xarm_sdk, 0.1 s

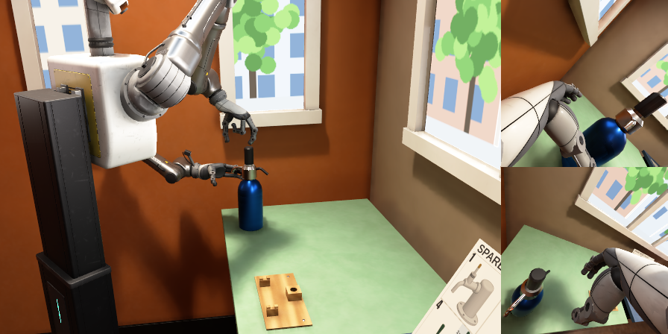R 505 -43 1140, 0 0 -100, 45 -89 0, 69, tips 12 8 134, 26 94 135, 7 94 135, -11 44 71. L 600 118 932, -8 -98 -17, -100 8 0, 104, tips 7 24 126, 25 -126 126, 6 -127 127, -12 -127 123. Base. Camera -555 -1196 1564, 66 68 -32, 71 -70 -3
right.set_servo_cartesian([505.4, -43.0, 1139.8, -179.8, -0.1, 27.0])
right.set_gripper_position(568)
right.move_thumb(11.7, 8.3, 133.5)
right.move_index(25.8, 93.6, 135.4)
right.move_middle(7.3, 94.1, 135.0)
right.move_ring(-10.6, 43.7, 71.2)
left.set_servo_cartesian([599.7, 118.0, 932.3, 178.5, -80.0, -93.0])
left.set_gripper_position(850)
left.move_thumb(7.1, 24.1, 126.4)
left.move_index(25.0, -126.2, 126.5)
left.move_middle(6.1, -126.7, 126.9)
left.move_ring(-11.6, -126.7, 122.8)
base.move(0.0, 0.0, 0.0)

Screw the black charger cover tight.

right.set_servo_cartesian([503.3, -40.5, 1140.9, -180.0, -0.1, 27.0])
right.set_gripper_position(571)
right.move_thumb(11.2, 8.5, 133.5)
right.move_index(25.7, 93.4, 134.8)
right.move_middle(7.3, 94.4, 135.1)
right.move_ring(-10.6, 43.8, 70.9)
left.set_servo_cartesian([598.0, 119.6, 933.0, 178.9, -80.1, -93.4])
left.move_thumb(6.8, 24.5, 126.1)
left.move_index(24.9, -125.8, 126.1)
left.move_middle(6.1, -125.9, 127.5)
left.move_ring(-11.7, -126.8, 122.7)
base.move(-0.1, 0.0, 0.0)
